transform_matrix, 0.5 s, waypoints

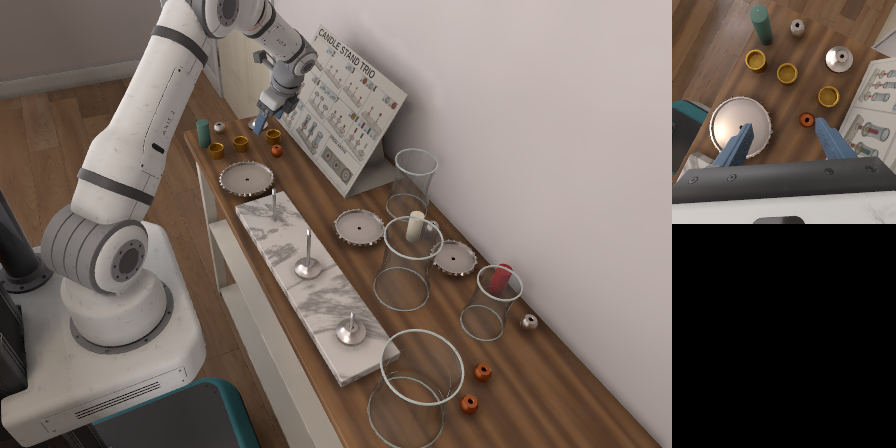R 496 448 138, -22 33 -92, 84 55 0, 78. Base. Camera 117 -595 865, 36 62 -70, 89 -45 6
matrix: -0.502 0.837 -0.217 0.496 0.770 0.547 0.328 0.448 0.393 -0.002 -0.919 0.138; gripper: 0.078
base: 0.000 0.000 0.000

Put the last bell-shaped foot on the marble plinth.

matrix: -0.405 0.897 -0.177 0.527 0.821 0.442 0.362 0.621 0.403 0.002 -0.915 0.083
